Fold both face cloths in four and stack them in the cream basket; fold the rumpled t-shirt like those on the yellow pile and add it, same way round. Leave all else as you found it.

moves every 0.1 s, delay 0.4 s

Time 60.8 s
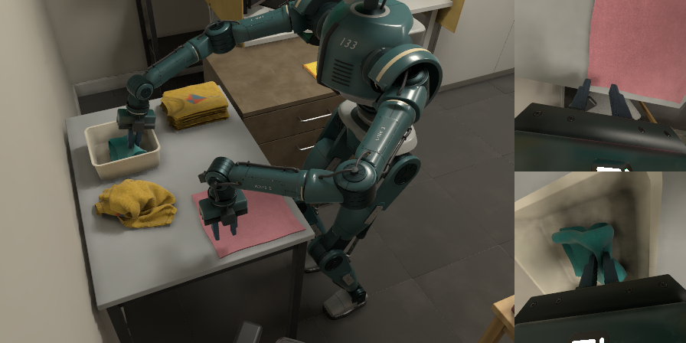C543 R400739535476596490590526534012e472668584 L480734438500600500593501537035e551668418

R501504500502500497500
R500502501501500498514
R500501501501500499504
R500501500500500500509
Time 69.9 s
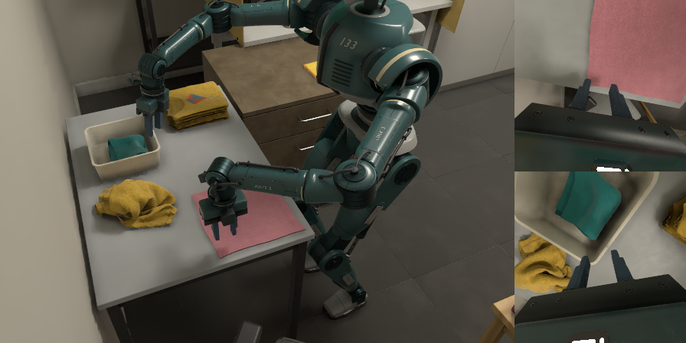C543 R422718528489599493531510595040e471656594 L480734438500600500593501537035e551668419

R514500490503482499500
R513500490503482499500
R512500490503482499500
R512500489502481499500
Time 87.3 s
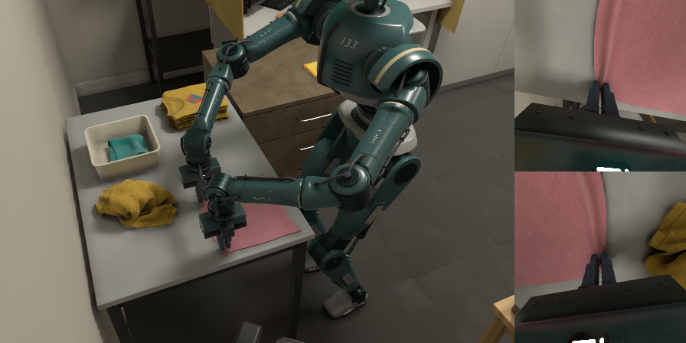C543 R461745482500600499407499463007e483670551 L479746438500600500593500537006e550673421

R508483504499500504500 L509483503498500505500
R510484504498500505500 L510483504498500505500
R512484505498500506500 L511482505498500506500
R513484506498500506500 L513483505497500506500
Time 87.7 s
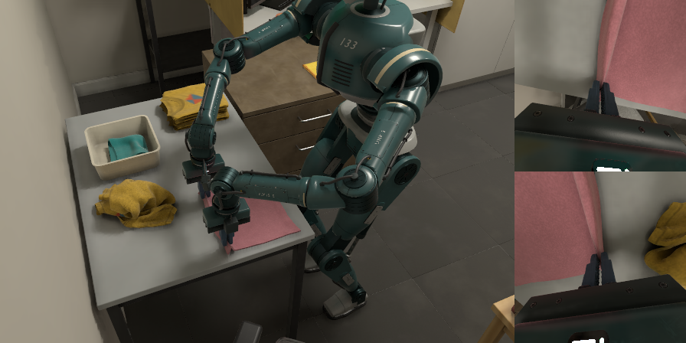C543 R463741482495600498407495463005e480667555 L481741438496600498593505537005e553672418

R514484506497500506500 L515484506497500506500
R516487506497500506500e495487508 L516487507498500506500
R516489507498500506500 L516490506498500506500
R516493507498500507500 L516494506497500506500
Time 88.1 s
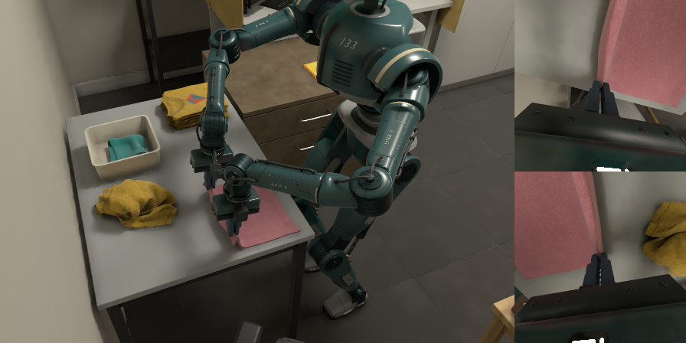C543 R467733484487599495408486463004e477663560 L485733440488599495592513537005e560669414

R517497507497500507500 L517497507497500507500
R518501507497500507500 L518501508497500507500
R518503508497500508500 L519503507497500508500
R519504508496500509500 L519505508497500508500
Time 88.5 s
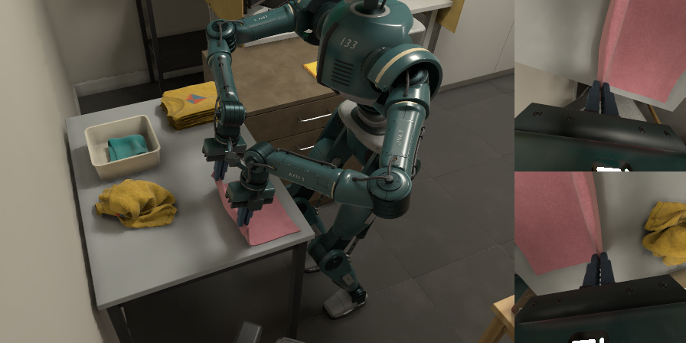C543 R474727487477597491410475464004e474657565 L493727443477597491590525536005e570666410

R519505508496500509500 L519506508497500508500
R518507508497500508500 L518507507496500508500
R517508507497500508500 L517508507496500508500
R516509507497500507500 L516508507497500507500
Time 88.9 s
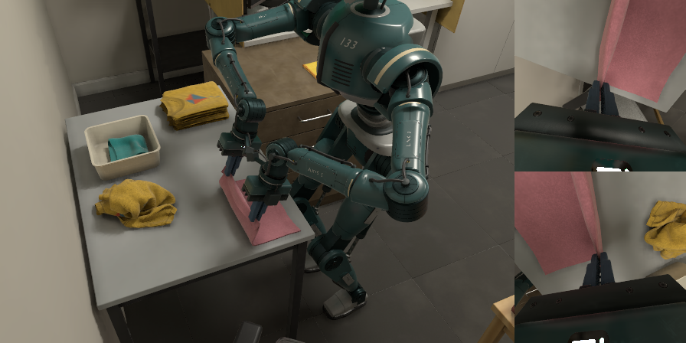C543 R482727490466593487414463465004e474657565 L500727446466593486586537535005e579667408

R515510506498500506500 L515510506498500505500
R514512506498500505500e505507490 L514513506498500504500
R513514506498500505500 L514515506498500505500e507504501
R512516505498500505500 L513516505498500505500e507505501
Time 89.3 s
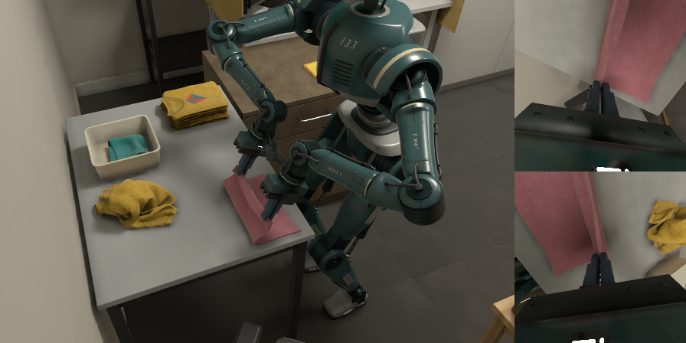C543 R490730493455587482419451468004e475660563 L508730449455587481581549532005e586669408

R512517505499500505500 L511516504498500505500
R509515504499500504500 L509515503499500503500
R505510503 L506510503499500502500
R503505501499500501500 L503505501
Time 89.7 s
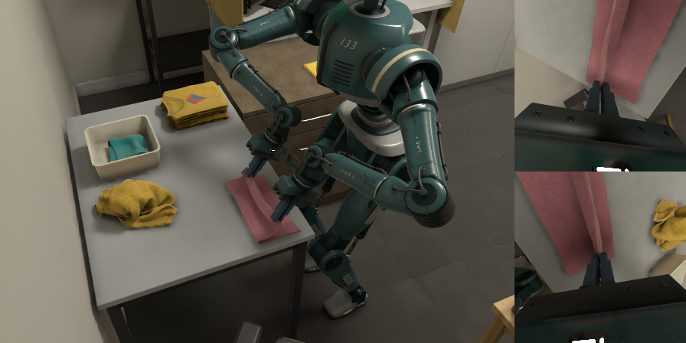C543 R496736496448583479423444469004e477664559 L514736452449583479577556531005e589671408

hold
R500501500 L500501500
hold
hold
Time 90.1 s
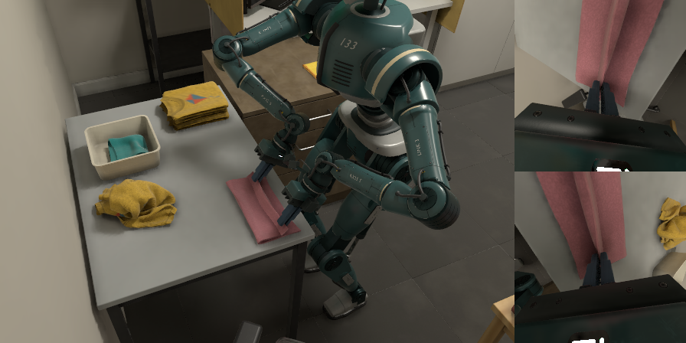C543 R499741497445580478425441470004e479668557 L517741453445580478575559530005e591674409

hold
R501498501 L501499500
R501497501500500499514 L501498500
R502497501501499499503 L502497500501500500500
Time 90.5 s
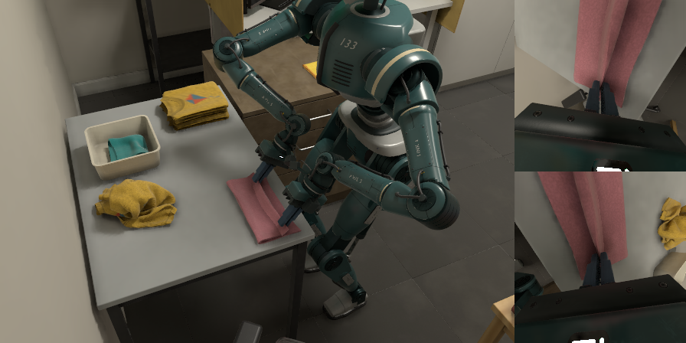C543 R499741497444580478426440470004e479668557 L518741453445581477575559530005e591674409

R502497501501499499504 L502497501501500500506
R502497500 L502498501501500499500
R501498500500500499508 L502498501500500499508
R501498500 L501498500500500499500
R501498501501500499507 L501498500501500499507
